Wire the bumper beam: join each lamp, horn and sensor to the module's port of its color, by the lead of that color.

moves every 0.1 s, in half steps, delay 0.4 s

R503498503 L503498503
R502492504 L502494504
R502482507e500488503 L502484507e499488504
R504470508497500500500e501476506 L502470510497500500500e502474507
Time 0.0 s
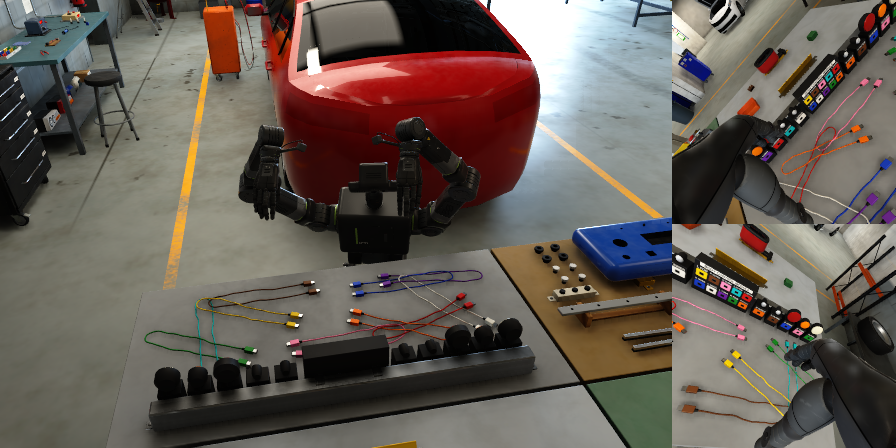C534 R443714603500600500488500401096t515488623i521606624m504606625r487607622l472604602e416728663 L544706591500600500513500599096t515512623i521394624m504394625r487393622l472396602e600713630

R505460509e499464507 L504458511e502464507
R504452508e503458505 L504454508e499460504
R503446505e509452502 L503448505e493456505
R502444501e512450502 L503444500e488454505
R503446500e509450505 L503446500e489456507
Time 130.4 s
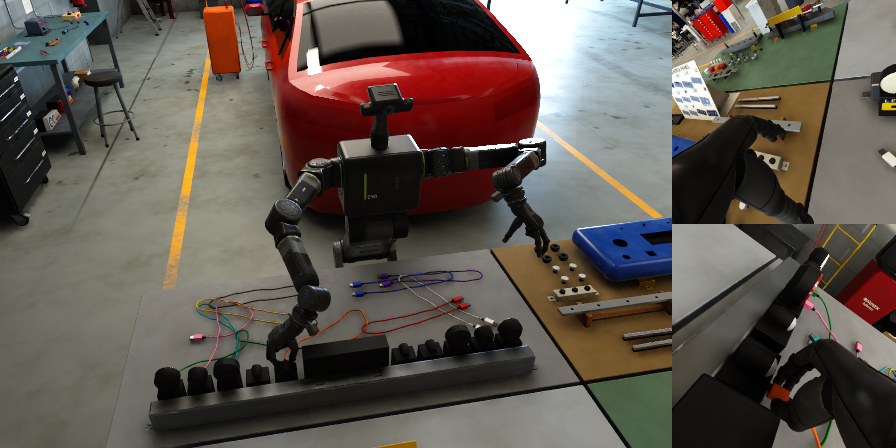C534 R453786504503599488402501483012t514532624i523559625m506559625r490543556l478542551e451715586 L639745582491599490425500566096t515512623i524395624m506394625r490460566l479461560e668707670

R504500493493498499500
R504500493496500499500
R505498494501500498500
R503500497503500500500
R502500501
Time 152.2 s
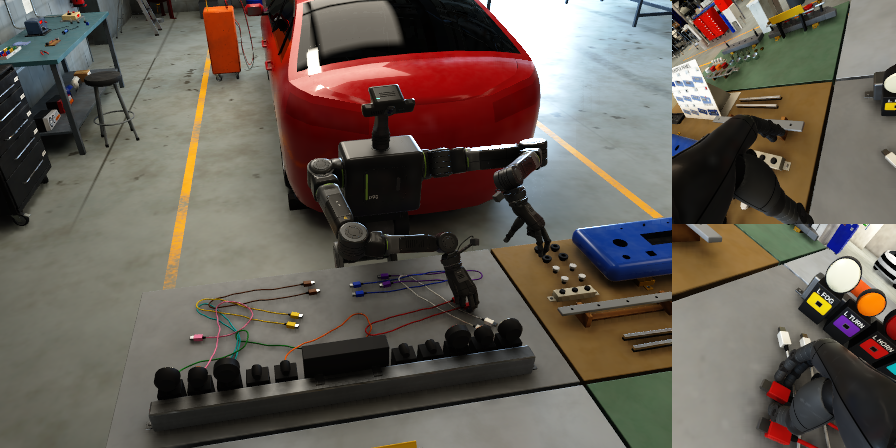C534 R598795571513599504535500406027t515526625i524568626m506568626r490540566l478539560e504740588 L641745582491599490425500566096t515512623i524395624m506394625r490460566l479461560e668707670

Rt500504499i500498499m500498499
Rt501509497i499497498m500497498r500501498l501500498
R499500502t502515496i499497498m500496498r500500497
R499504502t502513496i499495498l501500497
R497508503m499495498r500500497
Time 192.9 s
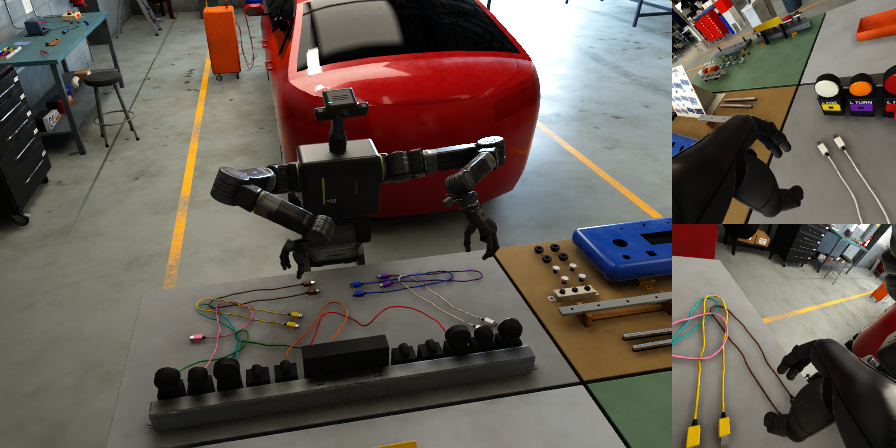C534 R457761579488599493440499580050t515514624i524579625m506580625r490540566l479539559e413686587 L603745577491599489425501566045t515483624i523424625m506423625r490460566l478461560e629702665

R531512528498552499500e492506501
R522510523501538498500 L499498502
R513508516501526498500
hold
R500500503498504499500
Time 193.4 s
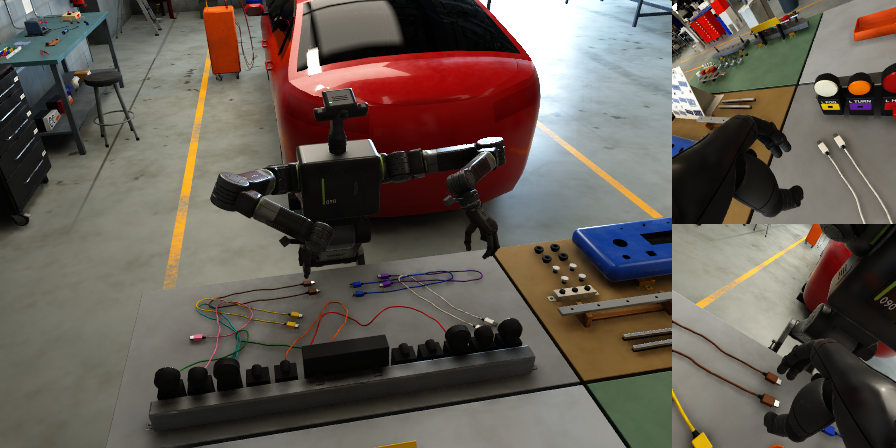C534 R467765587486599499492500600050t515514624i524579625m506580625r490540566l479539559e413690586 L603745577491599489425500566045t515483624i523424625m506423625r490460566l478461560e630703667

hold
R497498500
hold
hold
hold
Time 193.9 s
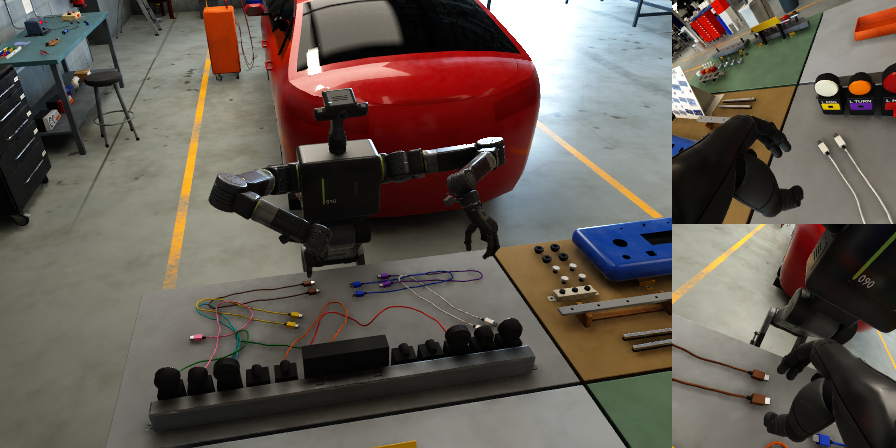C534 R469766589486599501504500600050t515514624i524579625m506580625r490540566l479539559e411690586 L603745577491599489425500566045t515483624i523424625m506423625r490460566l478461560e630703667

R494500501 L494496501
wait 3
R497498500
B500506504
B499516512
B498529521
B496539528
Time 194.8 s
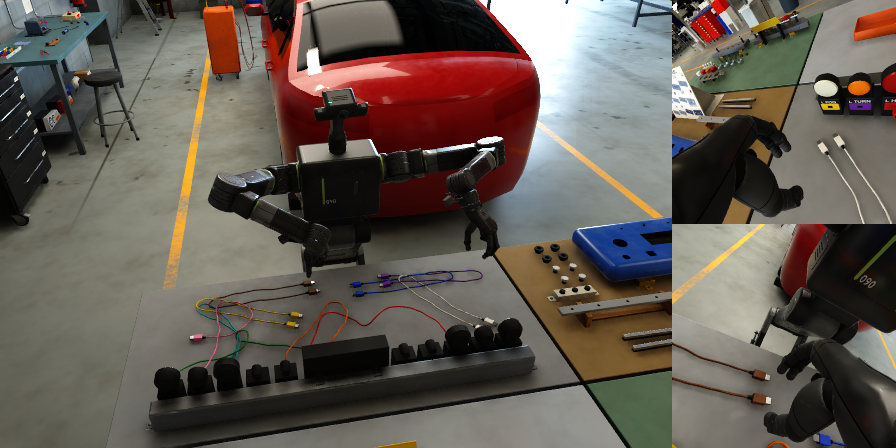C534 R468766589487599501504500600050t515514624i524579625m506580625r490540566l479539559e411690586 L602744577491599489425500566045t515483624i523424625m506423625r490460566l478461560e630703666

B495548535
B495553539
B495555540
B495554539
B495550536
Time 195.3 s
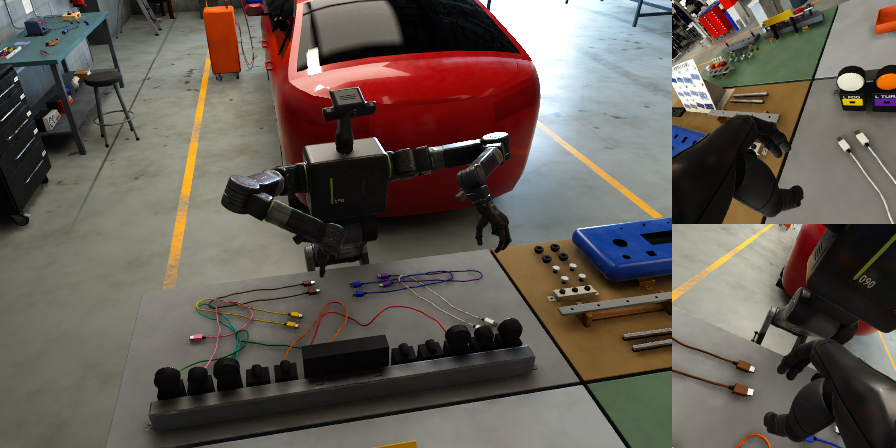C534 R483766590487599500498499600050t515514624i524579625m506580625r490540566l479539559e427690584 L617744585492599489422500562045t515483624i523424625m506423625r490460566l478461560e641703677

B496543531
B497535525
B498524518
B499511509
hold
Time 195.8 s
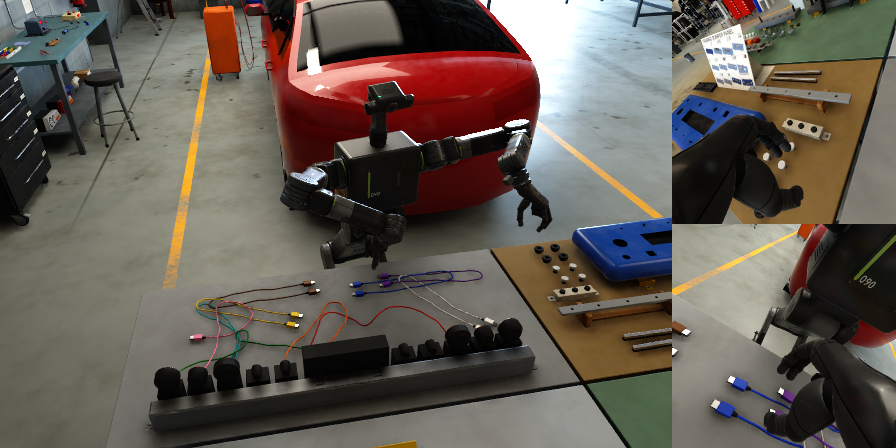C534 R524766598487599498483500599050t515514624i524579625m506580625r490540566l479539559e468690584 L658745613493599488413500550045t515483624i523424625m506423625r490460566l478461560e666703706

hold
hold
hold
hold
hold
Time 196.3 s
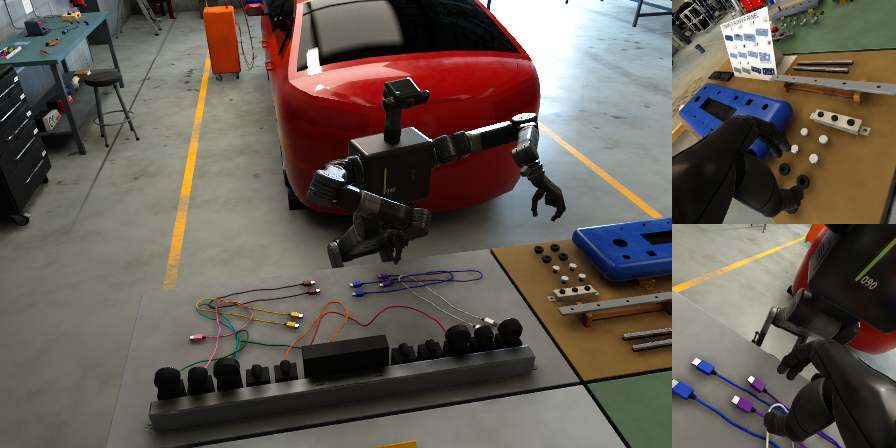C534 R539766603487599497478500597050t515514624i524579625m506580625r490540566l479539559e483691585 L671744626494599487411500545045t515483624i523424625m506423625r490460566l478461560e675702718

hold
hold
R493518499t500502500i500499500m500499500
R490540500t500507500i500494500m500494500
R487564500t500511500i500489500m500488500
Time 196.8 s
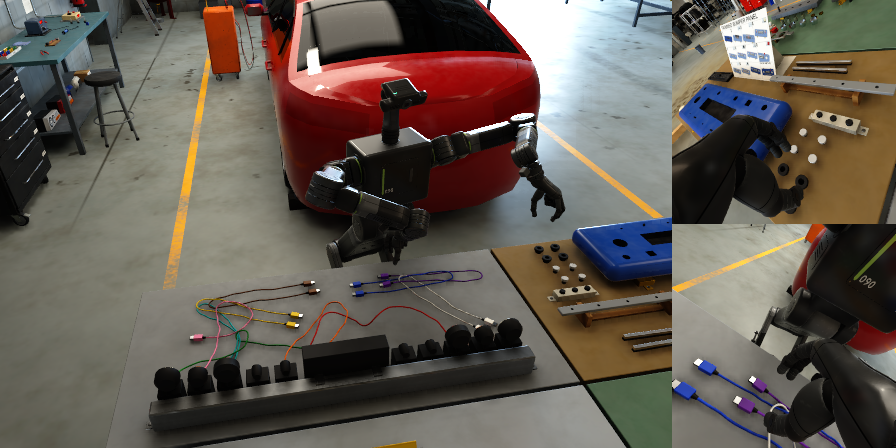C534 R539766603487599497478500598050t515514624i524579625m506580625r490540566l479539559e484690585 L671745625494599487411500545045t515483624i523424625m506423625r490460566l478461560e674703719

R486580499t500509499i499496500m500496499
R484584497t499500500m500499500
R484580497t500502500i500497500m500497500
R488562498t501511498i500493499m500493499r500500499l500500499e496550489
R494544501t500501500i500499500m500499500r500500501l500500501e495542493
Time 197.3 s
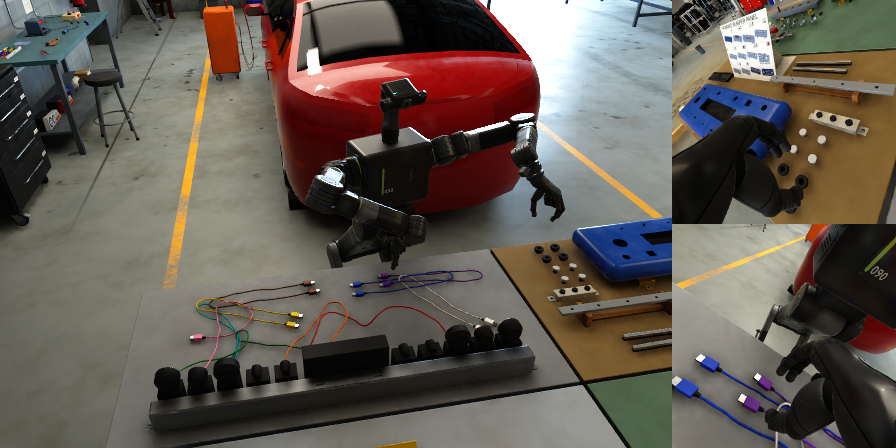C534 R537774602487599497478500598039t515520624i524574625m506574625r490540566l479539559e484694584 L671744625494599487411500545045t515483624i523424625m506423625r490460566l478461560e674703718

R497530500t500501500i500499500m500499500 L499498502
R499518502t501512497i499493499m500494499r500500499l500501499
Rt500499501i500499501m500499501r499500500l500501500
Rt500507498i500497499m500497499r500500499l500500499
Rt499491502i501503501m500504502r500500501l500500501
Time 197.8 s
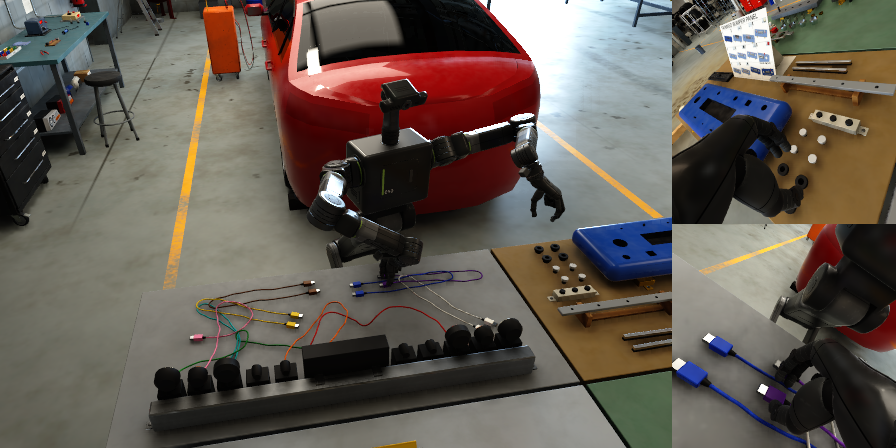C534 R534793602487599498478499598023t516530623i523568625m506567624r490540565l479539559e484707581 L671745625494599488411500545045t515483624i523424625m506423625r490460566l478461560e674703718

Rt499494501m500504502
Rm500505502
Rt500498500m500504502
Rm500503501
R497504500500504500500t500506500i500494500m500496501
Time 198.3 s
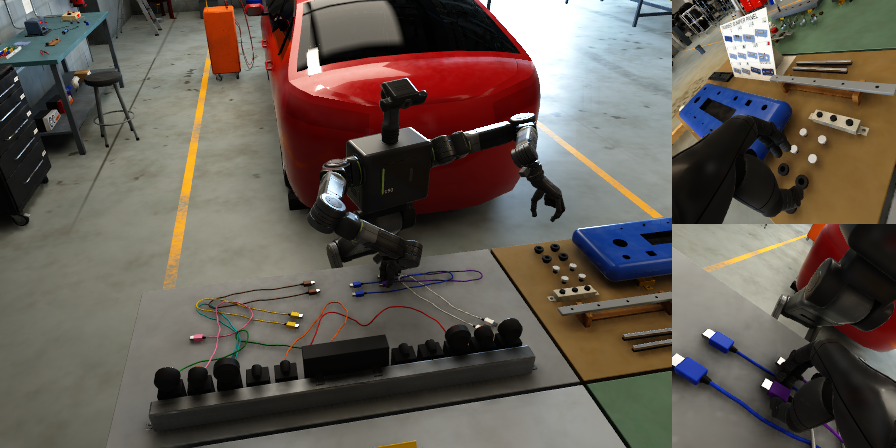C534 R534795602487599498478499598018t515532623i523566625m506565624r490540565l478539559e485708580 L671745625494599487411500545045t515483624i523424625m506423625r490460566l478461560e674703719

R497502503500506500500t500505500m500495500
R498502506497508500500t500505500i500493500m500495500
Rt500504500i500493500m499494500
Rt500502500i500493499m499495500
R499502502498502499500t500499500i499499499m499498500
